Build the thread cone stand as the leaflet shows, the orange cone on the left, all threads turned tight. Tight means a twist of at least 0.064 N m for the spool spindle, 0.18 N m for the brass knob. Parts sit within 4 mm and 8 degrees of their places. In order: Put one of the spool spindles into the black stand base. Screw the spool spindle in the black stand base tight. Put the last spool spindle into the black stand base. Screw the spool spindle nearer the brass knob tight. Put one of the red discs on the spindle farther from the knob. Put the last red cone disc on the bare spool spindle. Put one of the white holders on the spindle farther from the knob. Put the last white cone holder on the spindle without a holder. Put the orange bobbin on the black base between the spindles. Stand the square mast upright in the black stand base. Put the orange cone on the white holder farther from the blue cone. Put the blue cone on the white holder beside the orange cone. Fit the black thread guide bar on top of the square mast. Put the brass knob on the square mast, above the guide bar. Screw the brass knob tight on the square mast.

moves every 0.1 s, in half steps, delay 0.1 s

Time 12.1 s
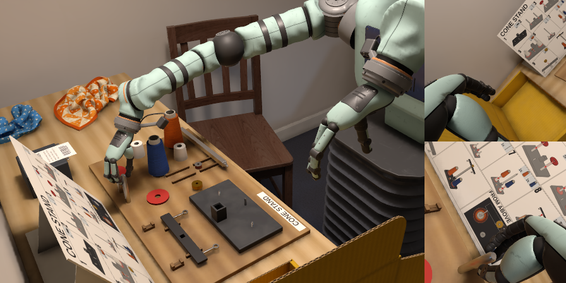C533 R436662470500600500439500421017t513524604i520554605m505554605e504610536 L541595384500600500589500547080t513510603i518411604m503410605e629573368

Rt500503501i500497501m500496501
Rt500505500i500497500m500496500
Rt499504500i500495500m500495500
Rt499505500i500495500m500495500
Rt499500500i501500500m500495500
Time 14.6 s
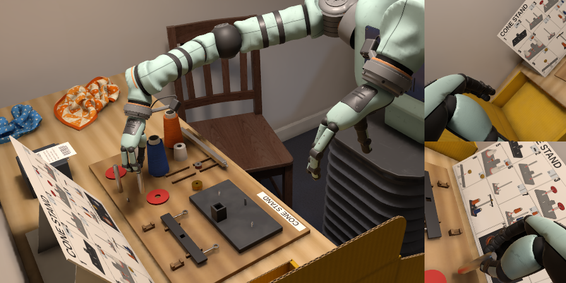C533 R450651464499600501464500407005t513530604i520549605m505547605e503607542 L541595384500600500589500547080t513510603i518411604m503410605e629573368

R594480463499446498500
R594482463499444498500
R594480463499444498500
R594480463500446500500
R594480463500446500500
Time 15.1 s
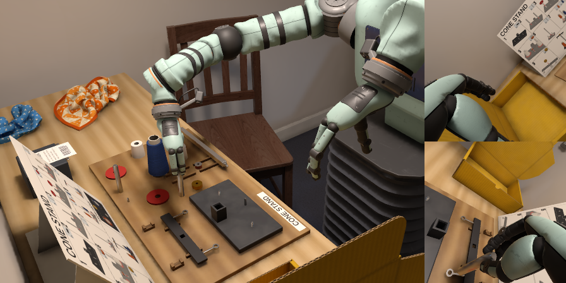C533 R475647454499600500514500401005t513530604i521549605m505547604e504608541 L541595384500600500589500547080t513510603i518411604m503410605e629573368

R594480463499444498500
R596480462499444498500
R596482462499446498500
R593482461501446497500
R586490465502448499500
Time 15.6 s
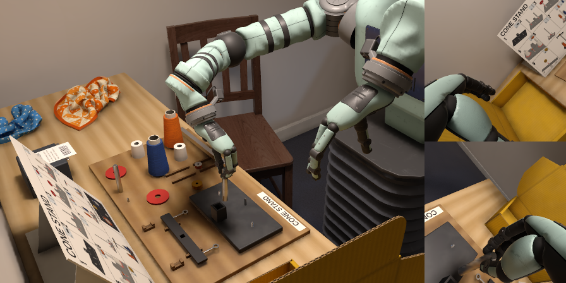C533 R500642443499600500562500421005t513530604i521549605m505547604e505608530 L541595384500600500589500547080t513510603i518411604m503410605e629573368

R562516476500456500500
R539542487499468498500
R519546496499480498500
R504536502500488500500
R500518504
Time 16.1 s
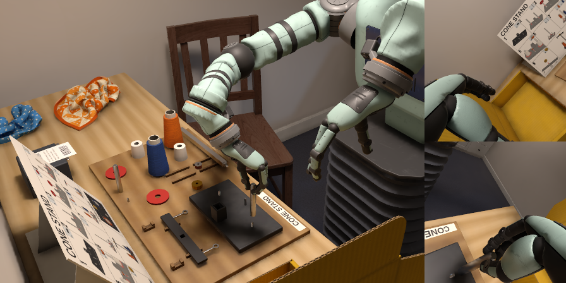C533 R512650437500600500583500445005t513530604i521549605m505547604e510612518 L541595384500600500589500547080t513510603i518411604m503410605e629573368

hold
hold
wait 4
R500498504
hold
hold
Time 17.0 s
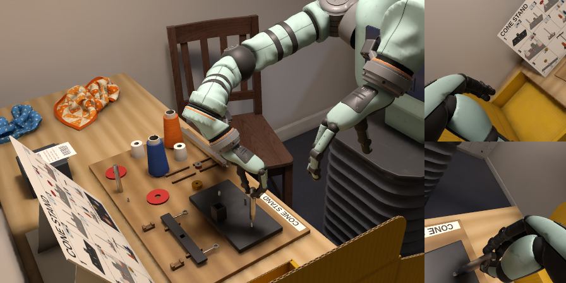C533 R512652438500600500584500446005t513530604i521549605m505547604e510613518 L541595384500600500589500547080t513510603i518411604m503410605e629573368

hold
R500504504
R500514504
R502518503
R502514503t502510497i498492497m500497499
R501506502
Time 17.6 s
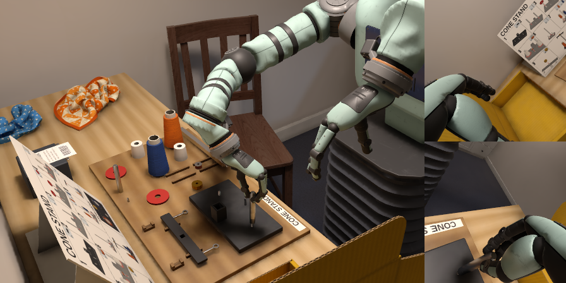C533 R512656438500600500584500446005t513530604i521549605m505547604e511615518 L541595384500600500589500547080t513510603i518411604m503410605e629573368

R501500502
hold
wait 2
R502502503
R502506503
R502504503
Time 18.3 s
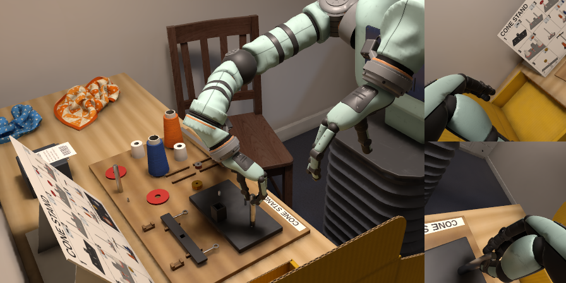C533 R512657438500600500584500446005t513530604i520549605m505547605e511616518 L541595384500600500589500547080t513510603i518411604m503410605e629573368

hold
hold
R502498503500546500500t502512496e488504539
R502500503500592500500t503513495m500496498
R503500505500606500500t503514495
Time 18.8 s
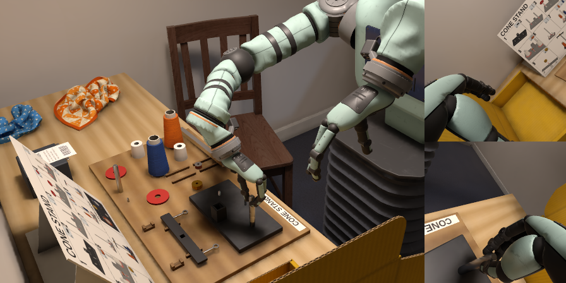C533 R512658438499600501569501427005t512530604i520547605m505546605e510616522 L541595384500600500589500546080t513510603i518411604m503410605e629573368

R502500503500608500500
R502500503497608499500e490492535
R504500502497608499500t503513496
R504500502500608500500
R504500502500608500500
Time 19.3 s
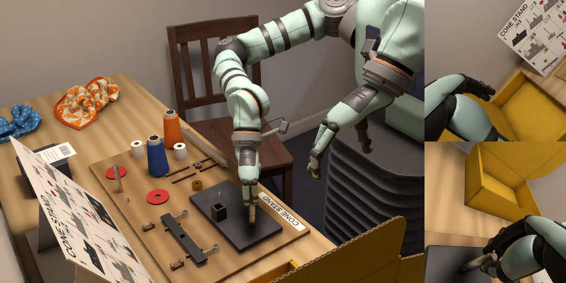C533 R512658438500600501484500401005t512530604i520548605m505547605e506614534 L541595384500600500589500547080t513510603i518411604m503410605e629573368

R503500501498608501500
R503500501498610501500
R501500502500610500500
R501500502500604500500
R501500502501580502500
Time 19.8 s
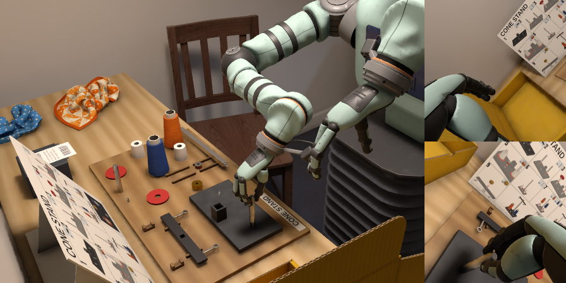C533 R512658438501600500407501463005t512530604i520548605m505547605e510614519 L541595384500600500589500547080t513510603i518411604m503410605e629573368

R501498502501556502500
R499498503501546502500
R507502500500542500500e511412450
R508504502502542499500e527328427
R503502505502556499500t504510496i497490496m500493497e576306404
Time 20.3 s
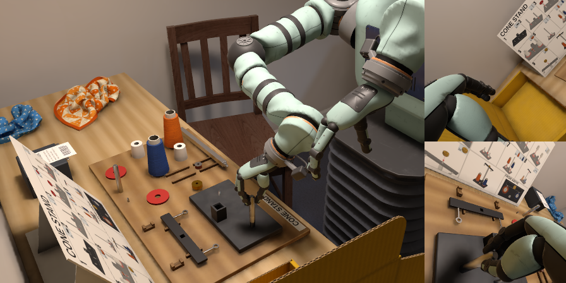C533 R513658438500600500403500522004t512533604i521550605m505548605e515603504 L541595384500600500589500547080t513510603i518411604m503410605e628573368

R496498505500572500500e612360402
R495492503498566501500t501506498i498492498m500497499e596436429
R497490502497534502500t499503499i500498499m500501500e550484462
Rt499501500i501501500m500503501
Rt499500500i500502500m500503500
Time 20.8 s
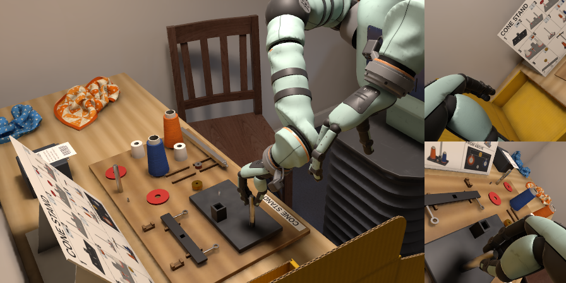C533 R512658438500600500423500564005t514531604i521550606m505546604e535573485 L542595384500600500589500546080t513510603i518411604m503410605e628573368

R498494501500488500500t500500499i500503500m500504500
R499496503500448500500t500500499i500504500m500504500
R499496503501410502500i500502500
R500496504500394500500
R501496506500390500500t500502499
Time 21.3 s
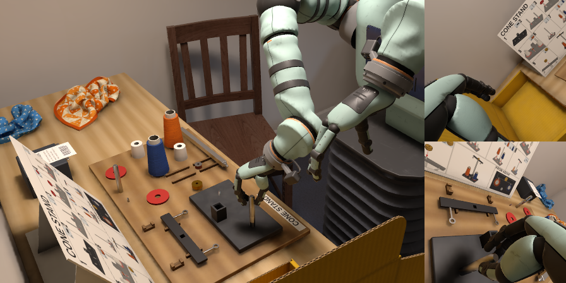C533 R512658438499600500402499522012t513527604i521554605m505551605e532568489 L541595384500600500589500547080t513510603i518411604m503410605e628573368

R502498503500390500500
R501498502499390498500
R501496502499390498500
R500496504498390501500t499502500e452516578
R500498504498390501500
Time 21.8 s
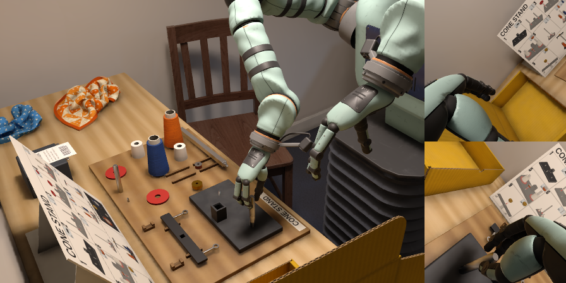C533 R512658438500600501432500427012t514528604i521554606m505551605e515568510 L541595384500600500589500546080t513510603i518411604m503410605e628573368

R504500502499394498500e511468503
R502498499497410499500
R498490497496426500500t500499500e577444412
R499490498497430499500e552482434
R503494501500416500500e511524466
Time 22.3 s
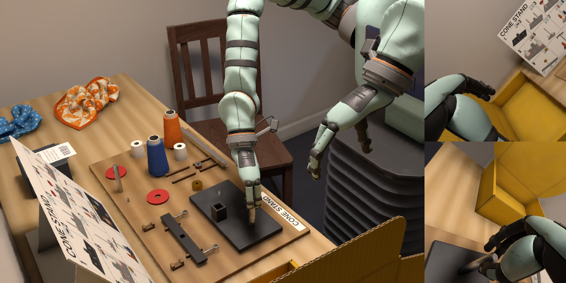C533 R512658438499600499512499401013t513527604i521554606m505552605e521558506 L542595384500600500589500547080t513510603i518411604m503410605e629573368

R502496503500400500500t500503499e486552483
R501500506502392499500t500505499e469578495 Le495504499
R500500504503390501500t499501500i499497500m501499501e472598491
R499498503501392502500t499500500i499494500m501496500e490606474
R501500502501398502500i499494500e517604453
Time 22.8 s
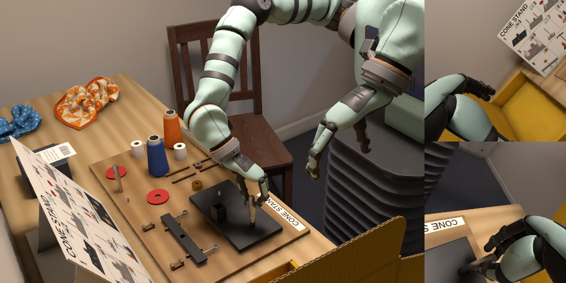C533 R512658438500600499589500455013t513527604i521553606m505551605e519572502 L541595384500600500589500547080t513510603i518411604m503410605e628573368

R500500504500436500500i500494500m500495500
R502498503500478500500i500495500m500495500
Ri500498499m499500500
Rt500505499i499497498m499499499
R500498504500506500500t501509498i498495498m499498498
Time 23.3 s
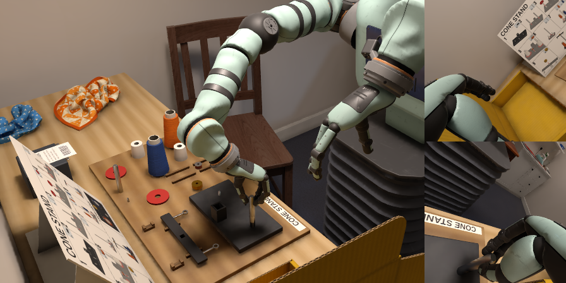C533 R512658438500600500600500492008t513526604i521547606m506546606e521586495 L542595384500600500589500547080t513510603i518411604m503410605e628573368

R500498504500538500500t501513496i498493497m500495497
R500498504500574500500
R502496503500594500500i498491497m500494498
R503496505500600500500t502511497
R502496503499600498500
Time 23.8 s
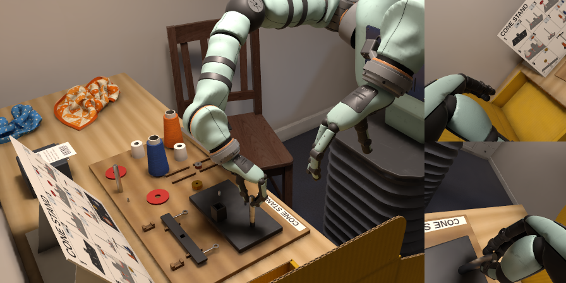C533 R512658438499600500580501440005t512529604i520547605m505546605e515577505 L541595384500600500589500546080t513510603i518411604m503410605e628573368

R502498503499600498500
R502498503500600500500
R502498503500598500500
R502498503500598500500
R502498503500600500500
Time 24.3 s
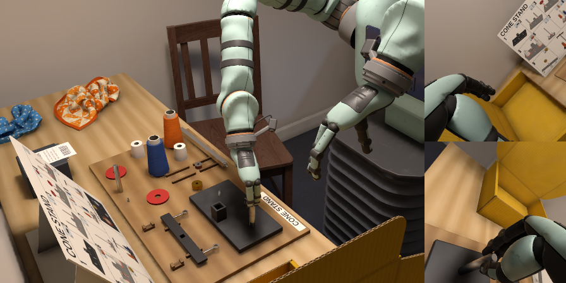C533 R512658438500600500499500400005t512528604i520546606m505546605e517561511 L541595384500600500589500547080t513510603i518411604m503410605e629573368

R502498503498600501500
R502498503498600501500e562482439
R501498502500600500500e542502453
R501498502500600500500t504513495i499494497e516522468
R502498503500598500500e495538480
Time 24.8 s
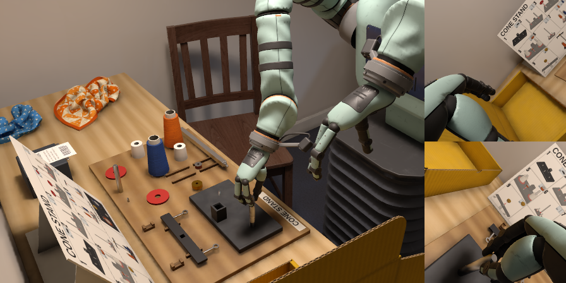C533 R512658438500600499424499435005t511528604i520546605m505546605e532554497 L542595384500600500589500547080t513510603i518411604m503410605e628573368

R502500503502598499500e486552483
R504498502502598499500e492560474
R504498502500598500500
R503498501500600500500
R503498501500596500500t502510497i498495498m500496498e522558462
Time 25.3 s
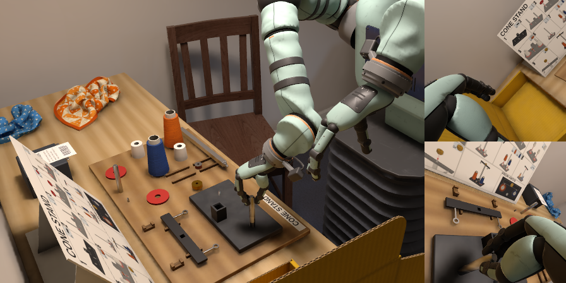C533 R512658438499600500405500532005t512528604i520546605m505545605e532566490 L541595384500600500589500547080t513510603i518411604m503410605e628573368

R503498501499560498500t501504499i499498499m500498499
Rt500499500i500500499m500500499
Rt500498500i500501500m500501500
R504498502498494501500t500498500i500502500m500502500
R501498502499458503500t500498500i500502500m500502500
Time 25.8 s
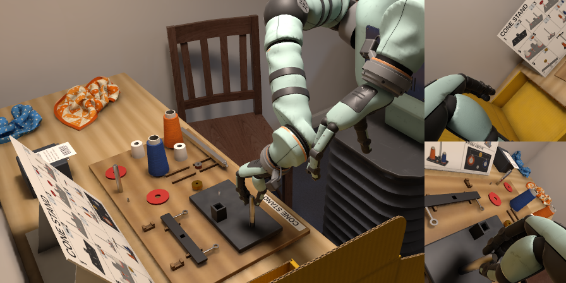C533 R512658438500600500423500563008t512527604i521547605m505547605e535573485 L541595384500600500589500547080t513510603i518411604m503410605e628573368

R499498503501416502500i500502500m500502500
R500496504500396500500t501500500
R502496503499392498500t501501500
R501498502499392498500i500502500m500503500
R501498502500392500500i500502500
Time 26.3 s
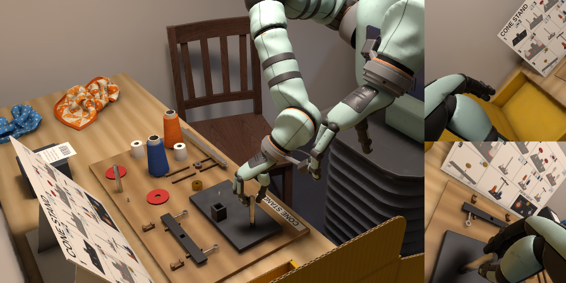C533 R512658438500600500401500484011t513526604i521550605m505549605e526566496 L541595384500600500589500546080t513510603i518411604m503410605e628573368

R501496502498390501500m500503500e441516582
R499496503497392499500
R500498504499392498500i500501500
R500502504502392499500e505474513
R500500500497406499500
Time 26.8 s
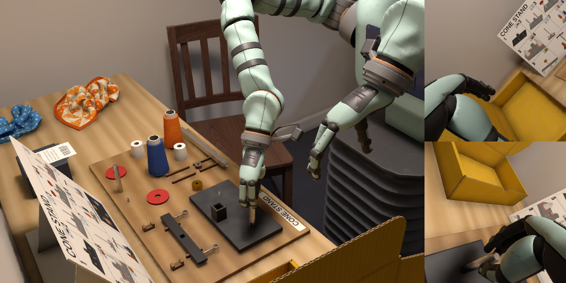C533 R513659438500600501464501407014t513526604i521552605m505553605e512568516 L541595384500600500589500546080t513510603i518411604m503410605e629573368

R495492496496422500500e579440409
R495486496497426502500e558474428
R505492501500414500500e512522465
R506498506501400497500t500501500e486554483
R501498506502392499500t500502500e471578494 Le496502500
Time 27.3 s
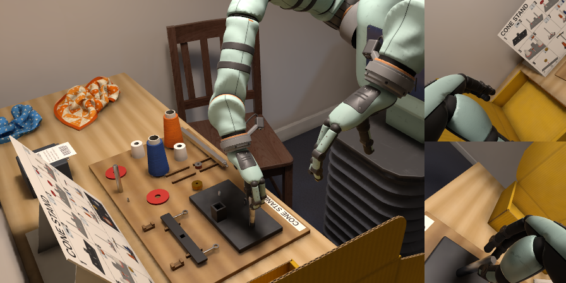C533 R512658437499600499536499407016t513524604i521553605m505553605e523560503 L542595384500600500589500547080t513510603i518411604m503410605e629573368

R499500503500392500500t500500501i499499500m500498500e470598492
R499498503500394500500t500499500i499496500m500495500e490606474
R500498504501398502500e516602452
R503498505500434500500i500496500m500495500
R505498504i500501500m500495500
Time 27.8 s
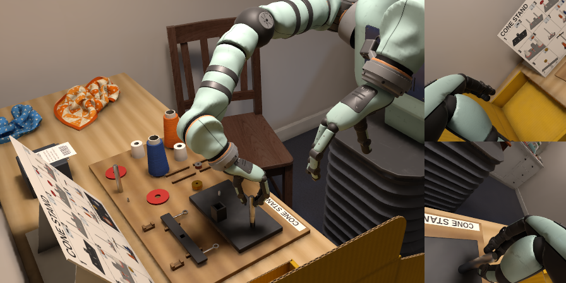C533 R512658438499600499599501488012t513525604i520550605m505549605e520583497 L541595384500600500588500547080t513510603i518411604m503410605e629573368

Rt500504499i500499499m500499499
R501498506500500500500t501509498i499497499m500498498
Rt501513496i499494498m500496497
R502496503t501512496
R502496503500508500500t501510497i499495498m499495497
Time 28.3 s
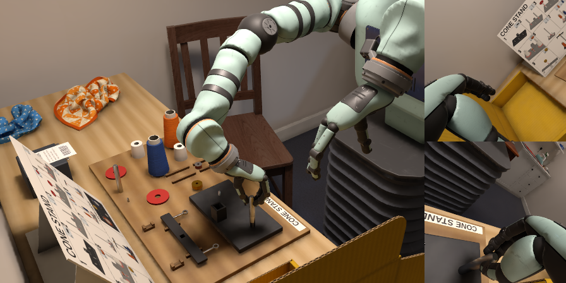C533 R512658438500600499600500492007t513529603i520549605m505547605e521586495 L541595384500600500589500546080t513510603i518411604m503410605e628573368

R502496503500542500500t500505499i500497499m499496498
R503496505500578500500
R503496505500594500500t501506498i499496499m500498499
R502496503500598500500t501508498m500497499
R502496503499598498500t502510497i499496499m500496499
